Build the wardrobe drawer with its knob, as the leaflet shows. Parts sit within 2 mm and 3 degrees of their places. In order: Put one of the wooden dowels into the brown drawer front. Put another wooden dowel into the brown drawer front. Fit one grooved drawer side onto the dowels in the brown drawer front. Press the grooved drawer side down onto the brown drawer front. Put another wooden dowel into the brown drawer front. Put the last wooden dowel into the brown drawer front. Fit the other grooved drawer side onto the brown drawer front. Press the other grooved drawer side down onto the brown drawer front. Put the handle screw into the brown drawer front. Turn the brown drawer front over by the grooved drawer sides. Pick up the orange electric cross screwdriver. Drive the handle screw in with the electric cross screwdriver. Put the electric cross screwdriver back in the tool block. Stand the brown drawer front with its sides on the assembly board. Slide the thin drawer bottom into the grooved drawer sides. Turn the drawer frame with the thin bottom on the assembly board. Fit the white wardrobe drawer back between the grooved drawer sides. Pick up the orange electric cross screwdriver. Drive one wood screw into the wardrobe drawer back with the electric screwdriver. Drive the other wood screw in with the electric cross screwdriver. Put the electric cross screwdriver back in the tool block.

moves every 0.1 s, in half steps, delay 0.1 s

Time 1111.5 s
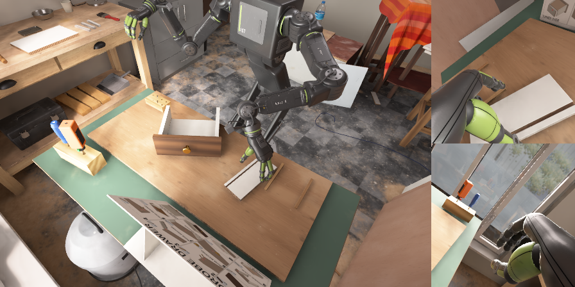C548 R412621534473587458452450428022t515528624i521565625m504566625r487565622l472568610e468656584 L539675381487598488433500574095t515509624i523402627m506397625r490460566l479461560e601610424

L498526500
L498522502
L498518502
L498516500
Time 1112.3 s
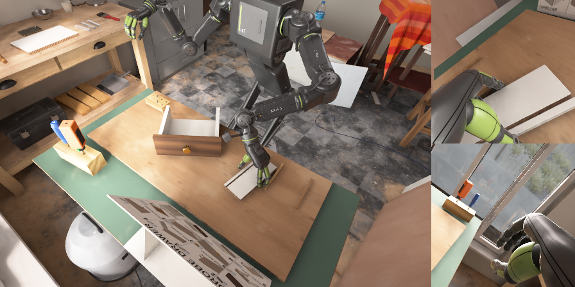C548 R412621534473587458452450428022t515528624i521565625m504566625r487565622l472568610e468656584 L539684380488599488433501574095t515509624i523401626m506397625r490460566l479461560e598614425

Li501493498
Li500495498
Li500498499
Rt500496501i500506501m500502500 Li500501500m501500500
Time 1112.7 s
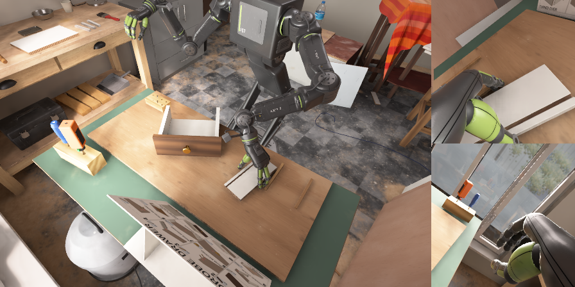C548 R412621534473587458452450428022t515528624i521565625m504566625r487565622l472568610e468656584 L538684380488599488433501574096t515509624i524396625m506397625r490460566l479461560e598614425

Rt499484503i501519503m500512503r501489493l501494498
Rt500470501i502529501m501527502r502475473l505479487
Rt500466498i502533498m502534500r502476458l507470468
Rt501475496m502528497r501488459l505479459
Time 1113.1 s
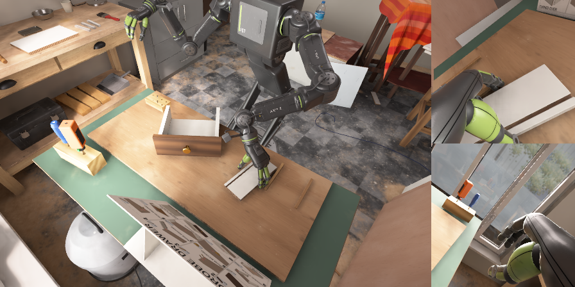C548 R412621534473587458452450428053t515513627i522583628m504578628r488552612l474559606e468656584 L538684380488599488433501574096t515509624i524397625m507397625r490460566l479461560e598614425

Rt500487497r500499476l501493465
Ri500504499r501500490 Lm500501500
Rl501500496 Lm500501501
Rt500502501i500497501m500497501r500500495l500500498 Lt500498501i500502501m500504501
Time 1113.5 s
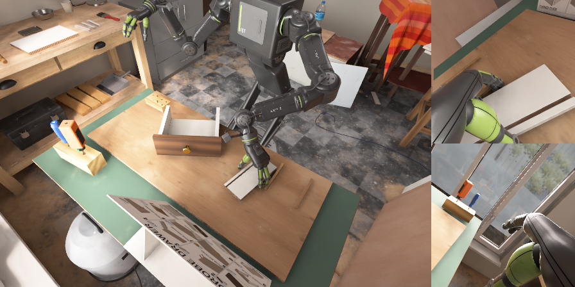C548 R412621534473587458452450428096t515488623i524606624m506606625r490540571l478539562e468656584 L538684380488599488433501574096t515509624i524397625m507397625r490460566l479461560e598614425

Rt500511501i500484501m500487500r500501496 Lt500494500i500507500m500506500
Rt500512501l500501498 Li500506500m500505500
Rt500513501i500489500m500489500 Lt500496500m500505500
Ri500489500m500488500 Li500498500m500505500
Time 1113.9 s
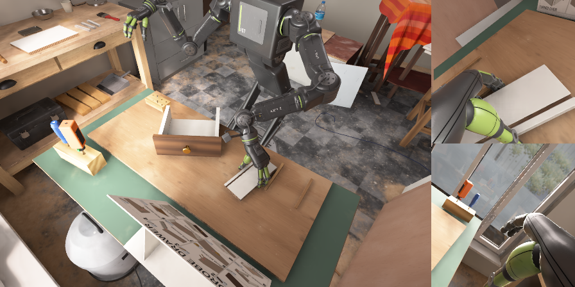C548 R412621534473587458452450428080t515497624i523591625m506594625r490540566l479539560e468656584 L538684380488599488433501574088t515505624i524403625m507400625r490460566l479461560e598614425

Ri500487500m500488500 Lt500504499
Rt500502498i500488500m500488500 Lm500505500
Rt500507499i500495500m500489500 Lm500506500
Rt500510500i500496500m500495500
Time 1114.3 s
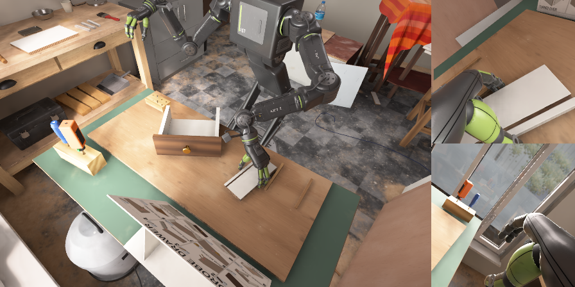C548 R412621534473587458452450428059t515505625i523577625m506580625r490540566l479539560e468656584 L538684380488599488433501574090t515507624i524401625m507404625r490460566l479461560e598614425

Rt500511500m500496500 Lt500486502i500506501m499506500l500499499
Rt500502500 Lt501468502i499514502m499512500r500500497l501499498
Rt501512499i500492499m500492499r500500498l500500499 Lt502453497i499522501m499520498l501500497
Rt500504500i500499500m500499500r500500499l500499500 Lt502456497i499520501m499523498r500500497l501500497
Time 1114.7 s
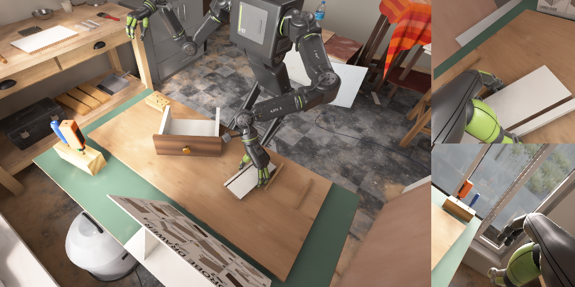C548 R412621534473587458452450428045t515515625i523575625m506575625r490540566l479539560e468656584 L538684380488599488433501574081t515501625i524406626m506406625r490460565l479461559e598614425

Rt501514498i500494499m500495498r500500499l500500499 Lt502457495i499521500m499525497r500500497
Rt500499500i500504500m500504500r500500501l500500501 Lr500500497l501500498
R502498504500498498500 Lr500500497l500500498
R504498508498496492500m500504501 Lr500500497l500500498
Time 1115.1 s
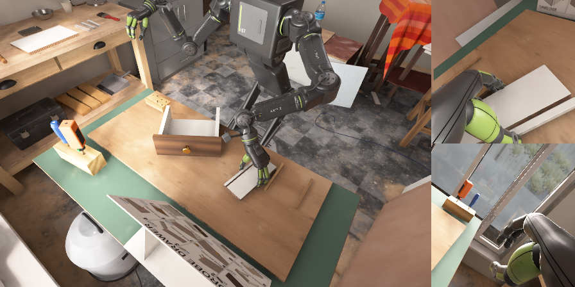C548 R412621534473587458452450428031t516525624i523570625m506571624r490540565l479539559e468656584 L538684380488599488433501574079t515500625i524406626m506406625r490460561l479461556e598614425

R508498514498494486500 L500496502
R512500520498490478500e486488516 L502490502r500499498l500499498
R514502524496488474500e484484532 L502474500500500502500
R514502526496486472500e485482542 L502456500
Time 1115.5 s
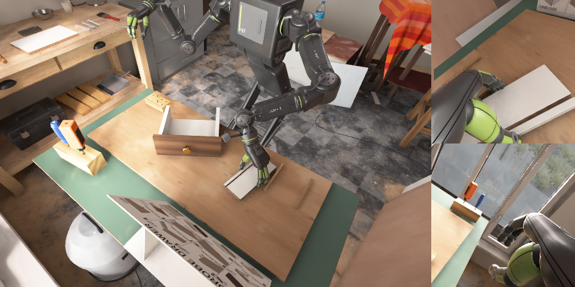C548 R414621536484589457451455425040t515520624i523574625m506575625r490540566l478539560e466654585 L538684380489599488433501574079t515500625i524406626m506407625r490460558l479460553e598614425

R514500528496486470500e485480546 L502436506500502504500r499499499l500499499
R514500526496486470500e487480544 L500422512502504504500
R514502522496486472500e491482542 L494424526508508508500
R514504518496486472500e494484540 L487438542514512512500t501457495r500499499l500499499
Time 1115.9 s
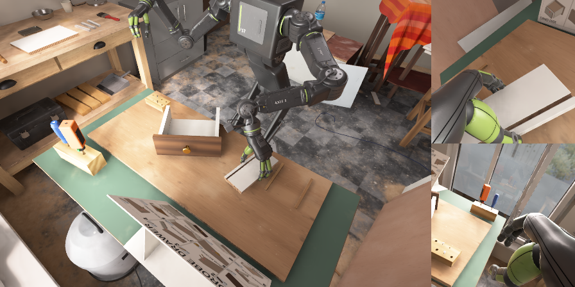C548 R418622541509588454450464421040t515520624i523574625m506575625r490540566l478539560e463650595 L538671381486598489434499575079t515500625i524406626m506407625r490459557l478459552e602609424

R516504510496486470500e494484534 L483450554518516514500
R520504500496486470500e496486526 L481458564520520516500
R522502490496486472500e496486522 L479460566520520520500
R524504484496486472500e496488518 L479462566520520520500
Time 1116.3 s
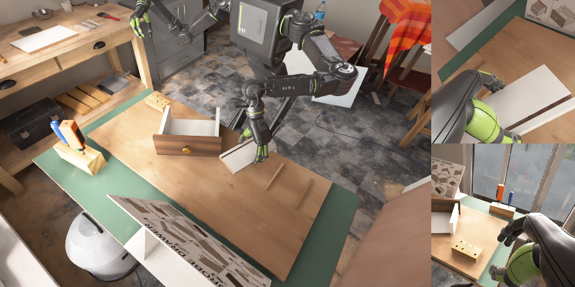C548 R422623543533583454452473417040t515520624i523574625m506575625r490540566l478539560e462646603 L534660393475597503444483581079t514500625i524406626m506407625r490458556l478458551e608605424

R524504482496488472500e496490516 L479462568522522520500
R522504482496488472500e496494504 L477462568522522520500
R522504482496486470500e496496498 L479462566522520518500
R524504482496486470500e496496500 L477464566522520518500
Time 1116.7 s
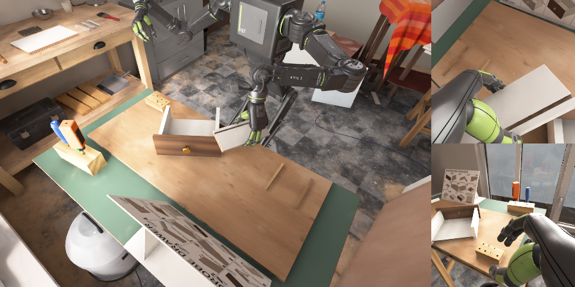C548 R428623539554572457456481412040t515520624i523574625m506575625r490540566l478539560e461644606 L529652408463590523462462584079t514500625i524406626m506407625r490458556l478458551e614603426

R524504482496488472500e498500498 L477464566522520520500
R524504482496488472500e500506486 L479464566522520520500
R526506480496486472500e502510476 L479464568520522520500
R526506480496486472500e502512474 L477464566520522520500
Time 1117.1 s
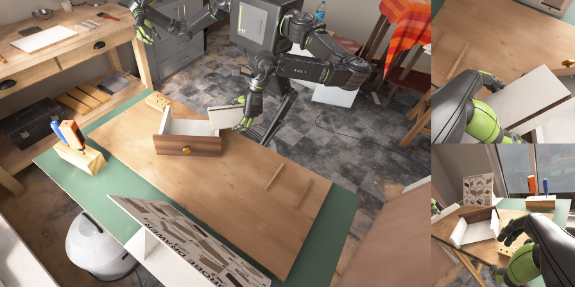C548 R434624535575554463463489408040t515520624i523574625m506575625r490540566l478539560e460645603 L522643426455577545484443580078t514500625i524406626m506406625r490458556l478458551e617601426

R526506480496486472500e502508484 L477468566522520520500
R526506482496486472500e502504494 L477472566522520518500
R526506482496488472500e504506492 L477478568522520518500
R526506480496486470500e506512482 L475484568520522520500
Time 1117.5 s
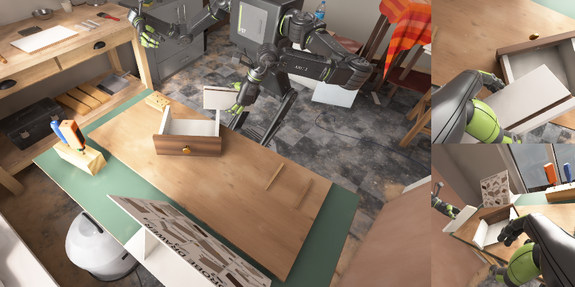C548 R440625531589535471471493404040t515520624i523574625m506575625r490540566l478539560e461647600 L517636441453561564505430571078t514500625i524406626m506406625r490458556l478458551e617602426

R528506474496486470500 L477488566520522520500
R530506466496486472500 L477488566522520520500
R533506456496486472500 L475488566522520520500
R535506448496488472500 L475490568520520520500
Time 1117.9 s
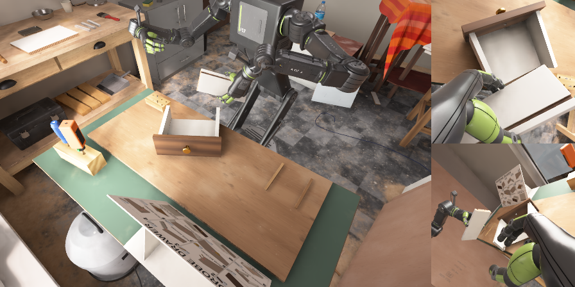C548 R446626525596516479479496402040t515520624i523574625m506575625r490540566l478539560e463650595 L512633454456545578524423559078t514500625i524406626m506406625r490458556l478458551e616604426

R537506442496488472500 L475490568520520518500
R539506440496486472500 L475490570522520518500
R539506440496486472500 L475488568522520520500
R539506440496488472500 L475488568520520520500i498521500m501524496r500499499e466524498
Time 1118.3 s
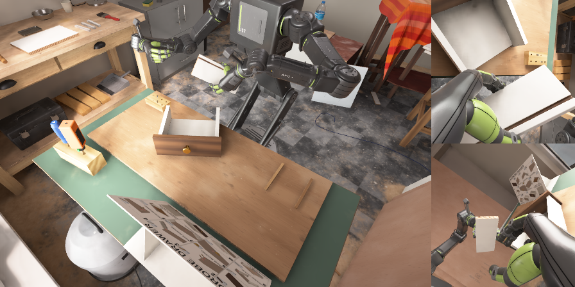C548 R453627513599494489489497401040t515520624i523574625m506575625r490540566l478539560e466654584 L506631470464526590544420541078t514500625i524406626m506406625r490458556l478458551e610610426

R541504445496488474500 L475490568520520520500
R541500453498490478500 L473490570520520518500
R540496469498492484500 L473490568520520518500
R542492485500496490500 L475490566520518518500t504458496
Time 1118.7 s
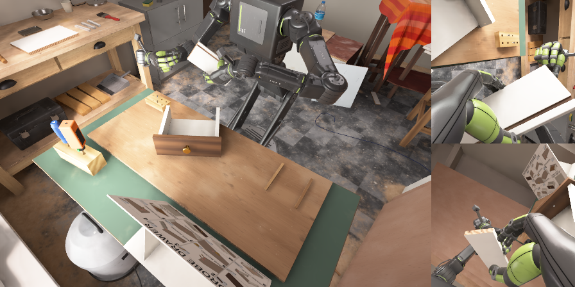C548 R462627501597475499498496400040t515520624i523574625m506575625r490540566l478539560e472658574 L500628485476507597560423520078t513500625i523406626m507406625r490457556l478458551e602617426

R534490494 L481490552516514514500
R524492500 L488492538510510510500
R514494502 L494496520
hold
